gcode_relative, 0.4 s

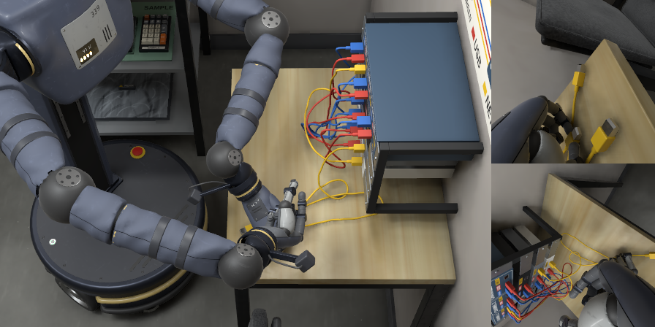R 659 -48 224, -35 93 9, 30 20 -93, 15, tips 14 25 124, 15 67 125, 6 44 74, -10 40 66, -21 39 59. L 620 -35 1, 30 41 -86, -80 59 1, 3, tips 18 -34 106, 18 -60 108, 7 -43 69, -10 -40 61, -21 -40 55. Camera 1019 -656 1394, -34 43 -84, 81 58 -3

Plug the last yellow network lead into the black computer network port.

T2 G91 G1 X-5.6 Y6.0 Z29.0 A6.4 B1.3 C-9.7 S0.0
T2 M100 (thumb) 0.2 -1.0 -0.1
T2 M100 (index) -0.1 1.3 -0.5
T2 M100 (middle) 0.1 -0.1 -3.1
T2 M100 (ring) 0.1 -0.4 -2.8
T2 M100 (little) -0.6 0.1 -2.3
